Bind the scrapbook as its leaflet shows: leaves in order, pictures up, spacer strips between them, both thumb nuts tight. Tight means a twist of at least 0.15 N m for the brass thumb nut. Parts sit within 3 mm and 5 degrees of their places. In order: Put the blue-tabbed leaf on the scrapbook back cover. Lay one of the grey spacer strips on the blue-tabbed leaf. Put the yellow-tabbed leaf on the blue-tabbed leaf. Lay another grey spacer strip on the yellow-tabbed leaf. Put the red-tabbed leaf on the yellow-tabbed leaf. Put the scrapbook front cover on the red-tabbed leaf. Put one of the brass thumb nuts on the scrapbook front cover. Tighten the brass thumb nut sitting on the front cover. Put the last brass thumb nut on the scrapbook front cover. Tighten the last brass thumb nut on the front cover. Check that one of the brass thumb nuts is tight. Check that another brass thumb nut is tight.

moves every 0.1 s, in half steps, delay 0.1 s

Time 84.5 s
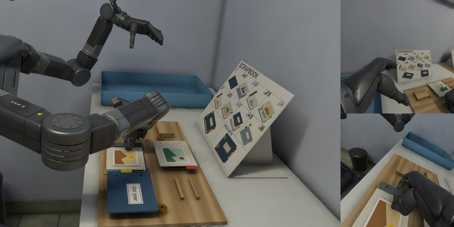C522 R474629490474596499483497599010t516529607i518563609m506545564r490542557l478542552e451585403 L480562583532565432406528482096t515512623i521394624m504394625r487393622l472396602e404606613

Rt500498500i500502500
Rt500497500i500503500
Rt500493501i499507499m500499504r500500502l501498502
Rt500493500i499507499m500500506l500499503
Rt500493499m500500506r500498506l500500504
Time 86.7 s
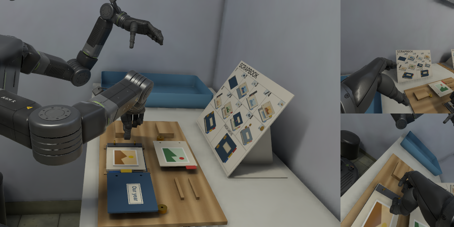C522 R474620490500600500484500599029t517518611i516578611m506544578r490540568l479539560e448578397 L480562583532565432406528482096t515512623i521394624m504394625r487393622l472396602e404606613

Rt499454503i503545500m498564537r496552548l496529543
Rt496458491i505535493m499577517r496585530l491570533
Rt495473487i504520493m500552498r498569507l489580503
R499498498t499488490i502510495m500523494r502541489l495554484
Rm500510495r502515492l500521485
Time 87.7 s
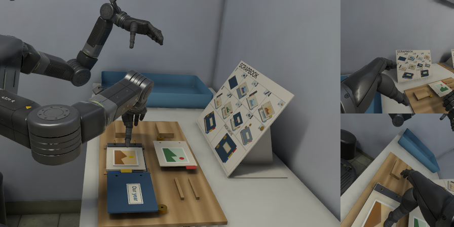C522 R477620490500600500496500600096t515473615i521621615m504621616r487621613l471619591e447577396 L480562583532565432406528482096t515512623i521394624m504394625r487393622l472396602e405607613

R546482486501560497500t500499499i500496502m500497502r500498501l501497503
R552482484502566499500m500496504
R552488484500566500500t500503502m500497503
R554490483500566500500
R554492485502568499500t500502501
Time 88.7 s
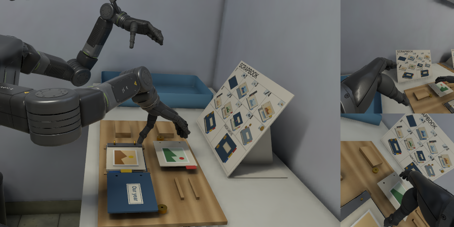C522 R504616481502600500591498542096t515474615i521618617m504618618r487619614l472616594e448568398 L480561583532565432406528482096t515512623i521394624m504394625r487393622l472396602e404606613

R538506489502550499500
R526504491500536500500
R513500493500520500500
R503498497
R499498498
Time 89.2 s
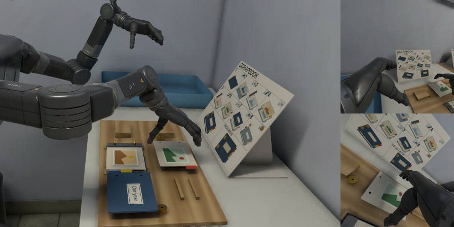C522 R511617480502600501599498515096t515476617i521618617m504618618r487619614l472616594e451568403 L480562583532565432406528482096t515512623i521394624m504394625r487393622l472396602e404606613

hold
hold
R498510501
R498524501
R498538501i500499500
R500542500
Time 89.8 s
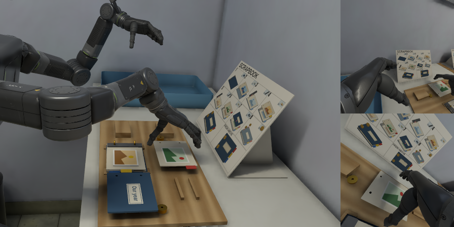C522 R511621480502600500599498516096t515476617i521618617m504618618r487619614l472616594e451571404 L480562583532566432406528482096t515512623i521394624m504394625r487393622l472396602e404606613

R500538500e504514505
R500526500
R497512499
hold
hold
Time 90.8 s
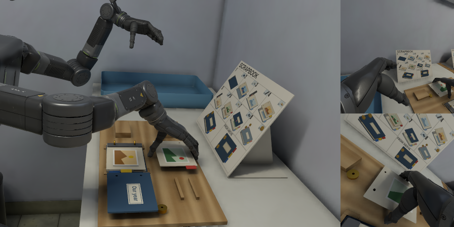C522 R511628480502600500599498516096t515480619i521613620m504613622r488613618l472610598e452573404 L480562583532566432406528482096t515512623i521394624m504394625r487393622l472396602e404606613

Rm500494503r500496503l500495503
Rt500504502i500494503m500495502r500496502l500495503
Rt500506503i500498501m500495501r500495502l500496503
Rt500501500m500495500r500495501l500498501
Rm500494500r500496501l500499501
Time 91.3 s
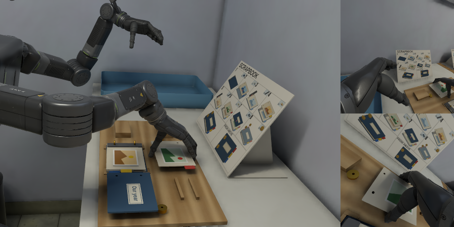C522 R511628480502600501599498516096t515482620i521610622m504604625r488607621l472603603e452573404 L480562583532565432406528482096t515512623i521394624m504394625r487393622l472396602e404606613

Rm500495500r500499500
Rm500494500
Rt500505501i500496501m500499500r500499500l500496502
Rt500510503i500493502m500499500r500498501
Rt500515505i500492503m500498501r500497501
Ri500492503m500496501
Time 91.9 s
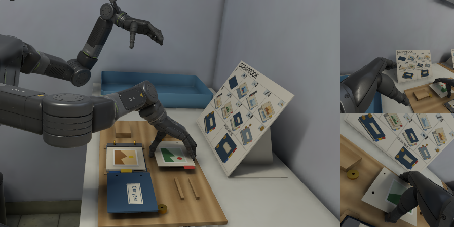C522 R511628480502600501599498516096t516484620i521607623m504601625r488605621l472599605e452573404 L480562583532565432406528482096t515512623i521394624m504394625r487393622l472396602e404606613

Rm500495501
hold
Rt499514503m500496500
hold
hold
Rt498508501i500491503m500496500r500497501
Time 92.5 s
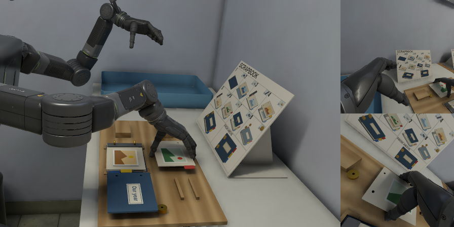C522 R511628480502600501599498516096t516486622i521610622m504602625r487606621l472599605e452573404 L480562583532566432406528482096t515512623i521394624m504394625r487393622l472396602e404606613

R500498500t497506501i500491503
R500496500t497504501i501492503
R499494498t497503501m500496501
R497490499t498503501i500494502r500498501
R497490499
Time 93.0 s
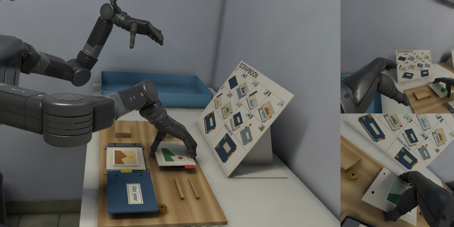C522 R511627480502600500599498516096t515483621i521608623m504601625r487606622l472599605e452573404 L480562583532565432406528482096t515512623i521394624m504394625r487393622l472396602e404606613

Ri500495502m500498500r500499500
Rt500504501
Ri500495502
Rt500503500
Rt499503500
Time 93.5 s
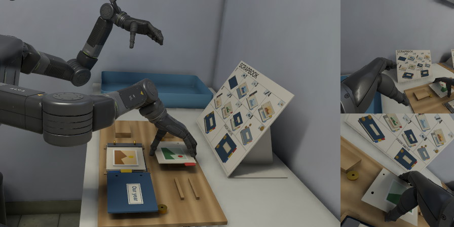C522 R511627480502600500599498516096t515483621i521609623m504601625r487606621l472599605e452572404 L480562583532566432406528482096t515512623i521394624m504394625r487393622l472396602e404606613

R497490499
R497478499497500499500r500498501
R487462494496500499500
R471450489496500499500
R447454481494500500500r501500500
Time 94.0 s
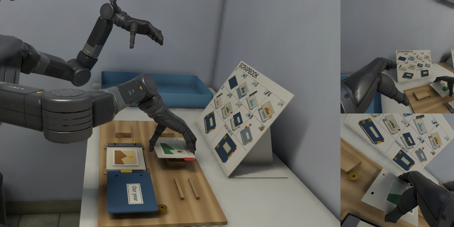C522 R509620479503600498599498516096t515483620i521608623m504601625r487605622l472599605e451569403 L480562583532565432406528482096t515512623i521394624m504394625r487393622l472396602e404606613

R424474471493500498500e480478467
R412492467493500498500e475482460
R409498464494500500500
R412500465494500500500
R417502470
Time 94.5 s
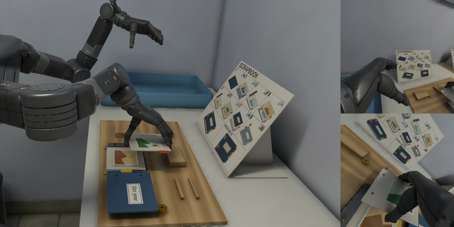C522 R487617472504600493599497516096t515483620i521608623m504601625r488605622l472599605e445566393 L480562583532565432406528482096t515512623i521394624m504394625r487393622l472396602e404606613

R432504475496500501500
R454508482496500501500
R475510490
R490506495498500501500t501503501i499496501r499499500
hold
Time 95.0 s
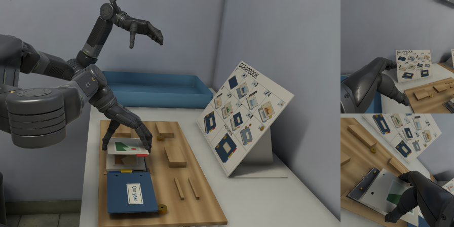C522 R477619468504599490599498516096t515483620i521608623m504601625r488605622l472599605e442567389 L480562583532566432406528482096t515512623i521394624m504394625r487393622l472396602e404606613

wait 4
Rt499504501
hold
hold
hold
R498502507504500499500
R497504516508500499500
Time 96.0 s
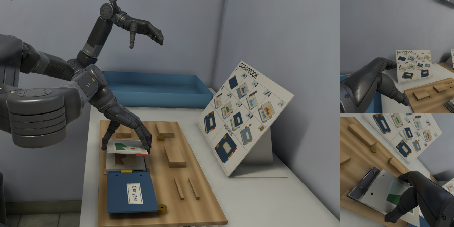C522 R477619468504599490599498516096t516483620i520607623m504601625r487605622l472599605e442567390 L480562583532566432406528482096t515512623i521394624m504394625r487393622l472396602e404606613

R495508523510500499500
R495510523512500498500t498504502i500498501m501499500e506504511
R496510518510500499500e505506509
R498508513508500497500e505506507
R498508507
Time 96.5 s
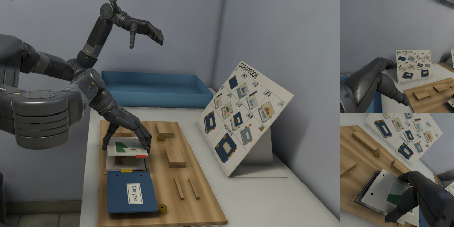C522 R477622474505600499599495515096t514482620i520608623m505601625r487605622l472599605e444569391 L480562583532566432406528482096t515512623i521394624m504394625r487393622l472396602e404606613

R499504503502500499500
R497502499
R499504498
R499506498
R499508498
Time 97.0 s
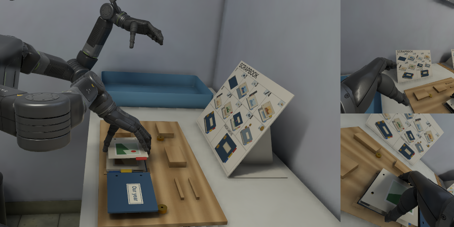C522 R477624475506600500599494515096t515483621i521609623m505602625r487606621l472599605e444570392 L480562583532566432406528482096t515512623i521394624m504394625r487393622l472396602e404606613

R497508499t500503500r500498501
R497508499
R497506499
R499504498
R499502498
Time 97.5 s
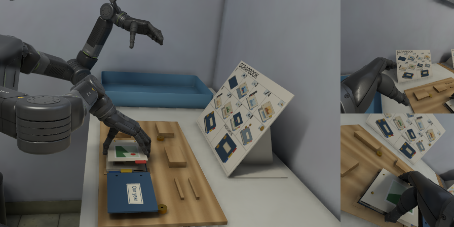C522 R477626475506600500599494515096t515483620i520609623m505601625r487605622l472599605e444571392 L480562583532566432406528482096t515512623i521394624m504394625r487393622l472396602e404606613

hold
hold
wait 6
R497492499497500499500m499498500r501500500
R497488499494500500500
R496488501494500500500
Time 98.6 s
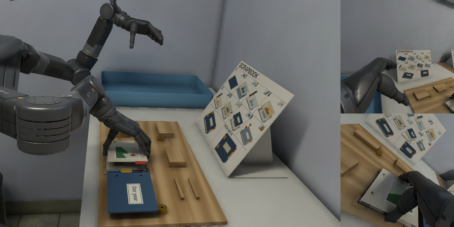C522 R477626474506600498599495515096t515483620i520609623m504601625r488605622l472599605e445570392 L480562583532566432406528482096t515512623i521394624m504394625r487393622l472396602e404606613

R498492501494500500500
R497496499
hold
R497500499
R497502499
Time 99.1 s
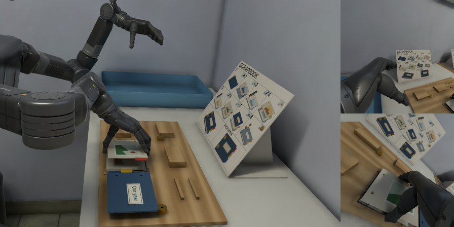C522 R477625474505600495599495516096t515483620i520609623m504601625r488605622l472599605e446569394 L480562583532565432406528482096t515512623i521394624m504394625r487393622l472396602e404606613

hold
R499502498i501497501r499499500
R499502498
R499504498
hold
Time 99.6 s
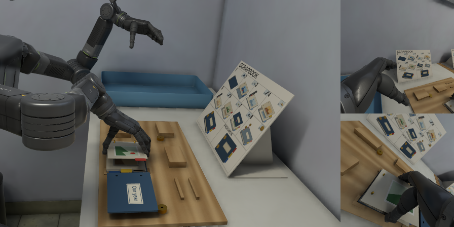C522 R477626474505600495599495516096t515483620i521608623m504601625r487605622l472599605e446570394 L480562583532566432406528482096t515512623i521394624m504394625r487393622l472396602e404606613

R497502499
hold
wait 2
Rt500502501i500499500m500499500
Rt499500500i500501500m500499500
Rt500499499m500501500r500501500l500501499
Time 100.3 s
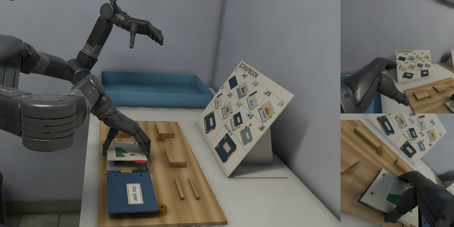C522 R476626474505600495599495515096t515482620i521608623m504601625r487605622l472599605e446570394 L480562583532566432406528482096t515512623i521394624m504394625r487393622l472396602e404606613

Rt500499499i500502499m500502500r500502500l500502499
Rt500498499i500504498m500503500r500503499l500503498
Rt501497499m500504500r500503499l500504498
Rt503492495i500512493m500513495r500511494l500509494
Rt500493496m500513494r500511493l500510493
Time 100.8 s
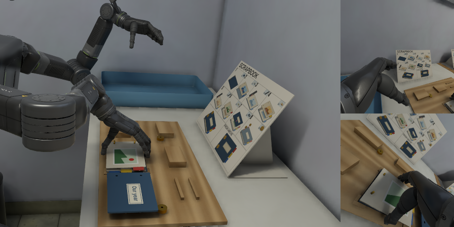C522 R476626474505600495599495516096t517477617i521610622m504607624r487610620l472605602e446570394 L480562583532566432406528482096t515512623i521394624m504394625r487393622l472396602e404606613

Rt498497498i500505496m500511494r500508495l500509493
Rt498502500i500504496l500506496
Rt499503502
Rt500502501
R499494498501500502500i500501499
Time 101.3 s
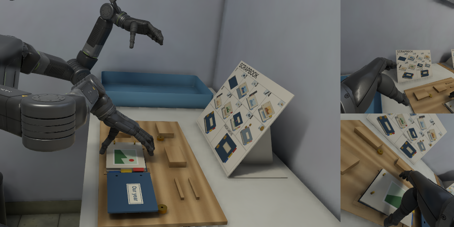C522 R476626474505600495599495516096t515476617i521618617m504618618r487618615l472615594e446570394 L480562583532566432406528482096t515512623i521394624m504394625r487393622l472396602e404606613

R499484498503500503500
R499472498505500502500
R499462498506500504500
R499462498505500507500
R499466498504500505500
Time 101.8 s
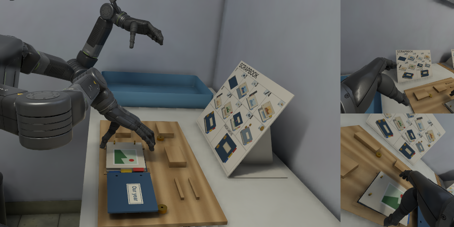C522 R476620475502600499599499515096t515476616i521618617m504618618r487618615l472615594e444568392 L480562583532565432406528482096t515512623i521394624m504394625r487393622l472396602e404606613

R499478498503500503500
hold
hold
hold
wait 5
R500496483t499497498i500503498m500503498r500503497l500503497
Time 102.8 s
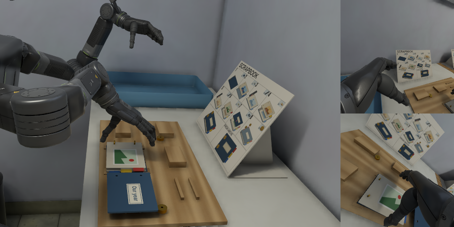C522 R477617475500600500599500515096t515476616i521618617m504618618r487618615l472615594e444567391 L480562583532566432406528482096t515512623i521394624m504394625r487393622l472396602e404606613

R503494465e476496468
R506492439t500497498m500502498e456496447
R509490416501500497500i500501499
R512490401
R512494394499500498500
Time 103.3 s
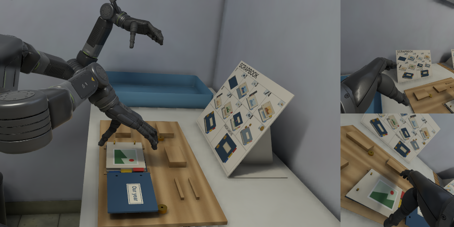C522 R478616461501600500599499515096t515473614i521621615m504621616r487621612l472618591e431568377 L480561583532565432406528482096t515512623i521394624m504394625r487393622l472396602e404606613

R513498392499500498500
R514502394501500497500
R511504399501500497500
R510504408
R508504427499500498500
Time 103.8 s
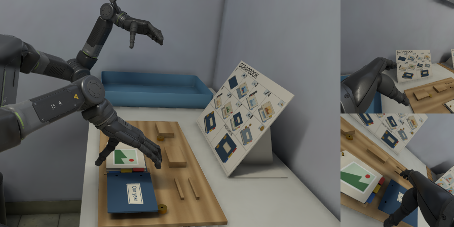C522 R481616434503600501599497516096t515473614i521621615m504621616r487621612l472618591e409573364 L480561583532566432406528482096t515512623i521394624m504394625r487393622l472396602e404606613

R504504452499500498500
R503500478
R500498494
hold
hold
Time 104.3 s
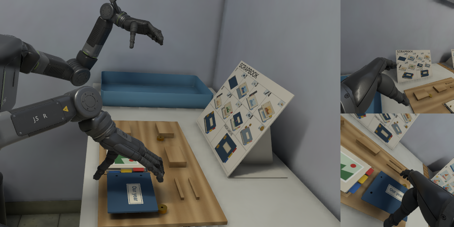C522 R482617425503600501599497516096t515473614i521621615m504621616r487621612l472618591e404574362 L480562583532566432406528482096t515512623i521394624m504394625r487393622l472396602e404606613

hold
hold
R497496503
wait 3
R500510500
R503522501
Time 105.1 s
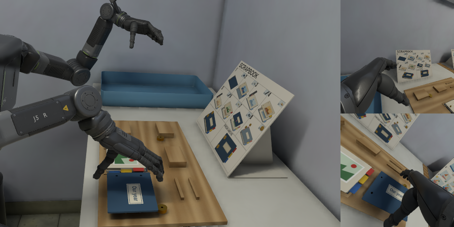C522 R482617426503600501599496516096t515473614i521621615m504621616r487621612l472618591e404574362 L480562583532566432406528482096t515512623i521394624m504394625r487393622l472396602e404606613

R503534501
R500538500
R499532498
R497524499
hold
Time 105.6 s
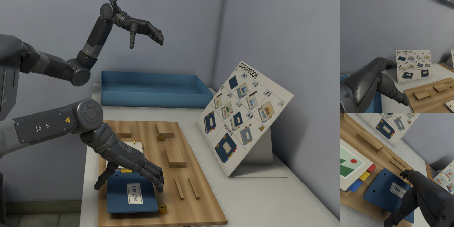C522 R483626426503600501599497516096t515473614i521621615m504621616r487621612l472618591e404576362 L480562583532566432406528482096t515512623i521394624m504394625r487393622l472396602e404606613

R498502501
hold
Rt500505503i500494504m500495504r501497503l500497503
hold
Ri500494504m500495504r500496503l500496504
Rt500502501i500495503m500494503r500495503l500495504
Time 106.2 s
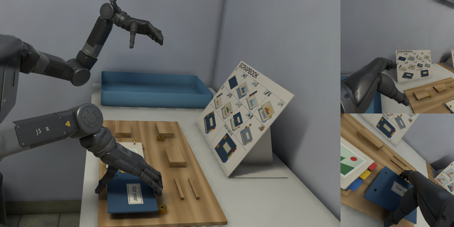C522 R483627426503600501599497516096t515477617i521616618m504617620r488619615l472615594e404576362 L480562583532566432406528482096t515512623i521394624m504394625r487393622l472396602e404606613

Ri500495503m500494503r500495503l500495504
Rt500502501i500495503m500494503r500495503l500495504
Rt500503502i501500500m500495503r500496503l500495503
Rt500504502i500501499m500495502r500496503l500496503
Rt500503502m500495502r500495503l500494504
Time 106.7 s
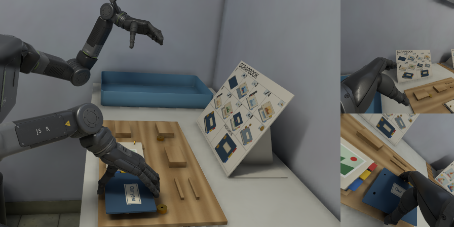C522 R483627426503600501599497516096t515480619i521611621m504609624r488612619l472607600e404576362 L480562583532566432406528482096t515512623i521394624m504394625r487393622l472396602e404606613

Rt500501501m501500500r500494502l500496502
Rt500505501i500497501m500499500
Rt500511503i500494503m500498500r500498500
Rt500514504i500493503m500496501
Rt499511503i500494502m500495501r500497501
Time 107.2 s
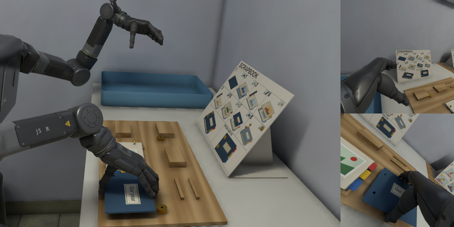C522 R483627426503600501599497516096t516484620i521610621m504608624r487609620l473600605e404576362 L480562583532566432406528482096t515512623i521394624m504394625r487393622l472396602e404606613

Rt498511503i500493502m500493501
hold
Rt498510502r501495501
Rt498510502
hold
R498496501t497509501m501493501
R498486501t497507501i500494502m501494501r500496501
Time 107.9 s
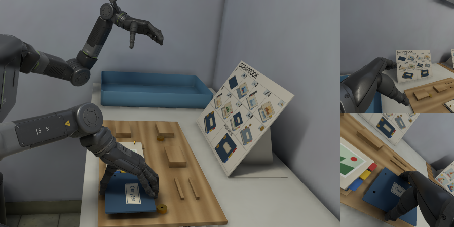C522 R483627426503600501599497516096t516485621i521610621m504608624r487610620l473600605e404576362 L480562583532566432406528482096t515512623i521394624m504394625r487393622l472396602e404606613

R499472503t497506501
R495454517
R491448535t497505501i500495502r501496501
R488460562e547482520
R485482584e566480532
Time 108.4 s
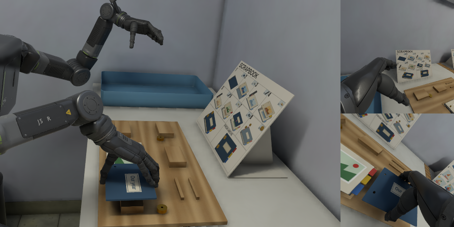C522 R482618430504600501599496516096t516485621i521610621m504608624r488610620l473600605e409574364 L480561583532566432406528482096t515512623i521394624m504394625r487393622l472396602e404606613

R484494593t497505501e576484541
R482498595e578484547
R482496593e578484553
R481498591e576482560
R483506584
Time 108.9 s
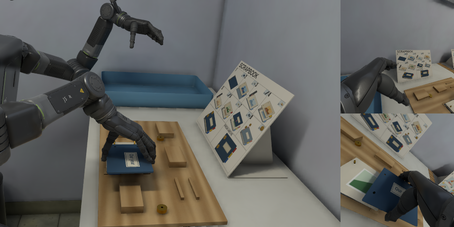C522 R479617454504600500599496516096t515485621i521610621m504608624r488610620l472600605e429569376 L480562583532566432406528482096t515512623i521394624m504394625r487393622l472396602e404606613

R486510575t498504501i499496502
R489520548
R495520523m500495501
R498514505i500496501
Rt499505501
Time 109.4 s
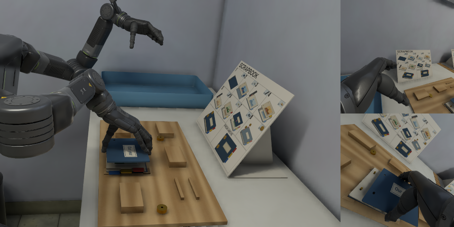C522 R477621468504600500599496516096t515484621i521610622m504608625r488609620l472600605e439570385 L480562583532566432406528482096t515512623i521394624m504394625r487393622l472396602e404606613

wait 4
R499498498
hold
R499498498
hold
hold
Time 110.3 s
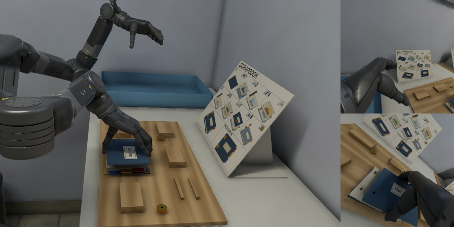C522 R477622468504600500599496516096t516484621i521610621m504608625r488609620l472601604e439570385 L480562583532566432406528482096t515512623i521394624m504394625r487393622l472396602e404606613

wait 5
R496500508503500501500
R495502517
R496504525502500499500
R495504529504502499500
R495504527
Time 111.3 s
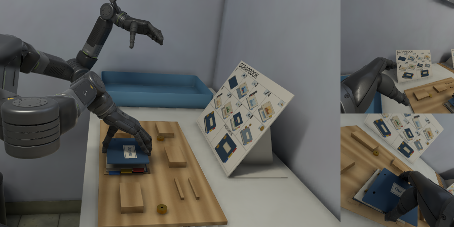C522 R476623473503600502599496515096t516484621i521610621m504608625r488609620l472601604e442571388 L480562583532566432406528482096t515512623i521394624m504394625r487393622l472396602e404606613

R496506518
R496504508502500499500
R498504501
R499502498e501496502
R499504498
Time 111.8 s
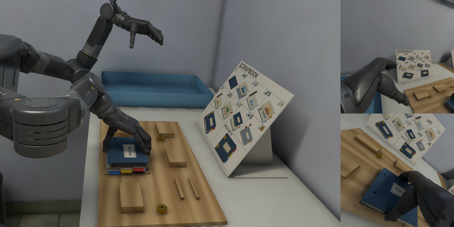C522 R476624475504600504599496515096t516484621i521610621m504608625r488609620l472601604e443571390 L480562583532566432406528482096t515512623i521394624m504394625r487393622l472396602e404606613

R497506499
R497506499
R497508499
R499508498
R499508498i499497501m501494501r500496501
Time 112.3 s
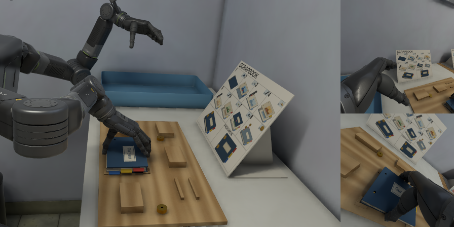C522 R476627475503600504599496515096t516484621i521610621m504608625r488609620l472602604e443572390 L480562583532566432406528482096t515512623i521394624m504394625r487393622l472396602e404606613

R499504498
R499502498
hold
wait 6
R497496499497500499500
R497492499496500499500
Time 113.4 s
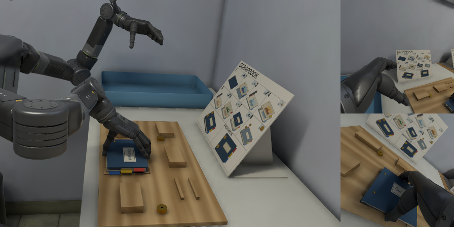C522 R476627475503600504599496515096t516484621i521610621m504608625r488609620l472602604e444572390 L480562583532566432406528482096t515512623i521394624m504394625r487393622l472396602e404606613

R498490501494500500500
hold
R498496501497500499500
hold
Ri501498501m500495501r500497501
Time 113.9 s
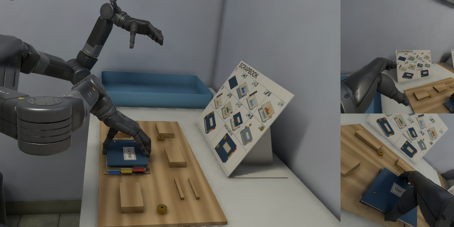C522 R476626475503600500599497515096t516484621i520610621m504608625r488609620l472602604e445571392 L480562583532565432406528482096t515512623i521394624m504394625r487393622l472396602e404606613

R499500498
R499502498
R499504498
R497504499
hold
